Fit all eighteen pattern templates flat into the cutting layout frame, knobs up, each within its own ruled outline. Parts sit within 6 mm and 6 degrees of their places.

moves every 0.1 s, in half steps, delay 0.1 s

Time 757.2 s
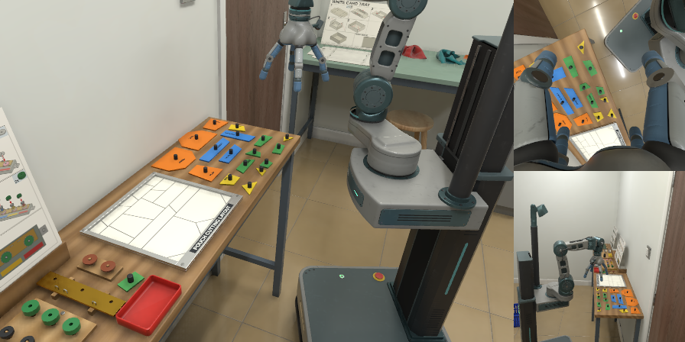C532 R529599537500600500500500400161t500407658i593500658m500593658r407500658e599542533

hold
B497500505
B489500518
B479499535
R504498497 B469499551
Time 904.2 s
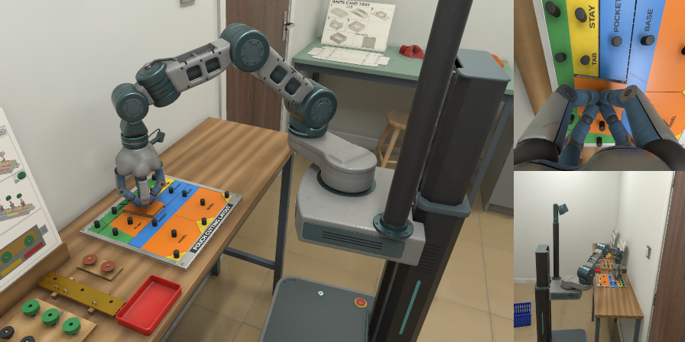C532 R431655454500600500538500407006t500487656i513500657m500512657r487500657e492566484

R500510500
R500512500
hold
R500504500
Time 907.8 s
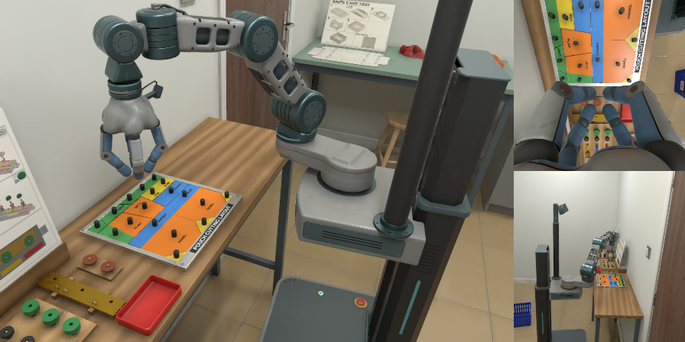C532 R438615427500600500537500407022t500480657i521500657m500520657r479500658e495556471

done
